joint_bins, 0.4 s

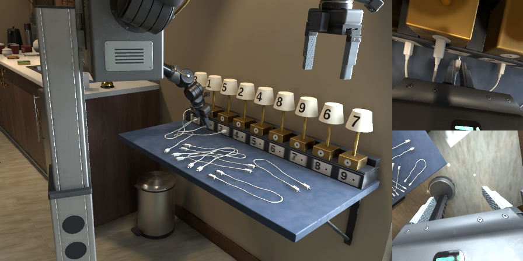R joints -23 133 22 119 -62 30 144, 418 -434 491, 0 0 -100, 0 -100 0, 110. L joints 30 49 -48 62 -34 -29 89, 564 545 39, 43 15 -89, 34 -94 0, 12. Torso joints 924. Base. Camera -110 -1039 604, 34 88 -33, 94 -35 3

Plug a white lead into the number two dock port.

127 129 129 127 128 128 128 255 137 121 127 109 127 134 119 0 128 128 128 128
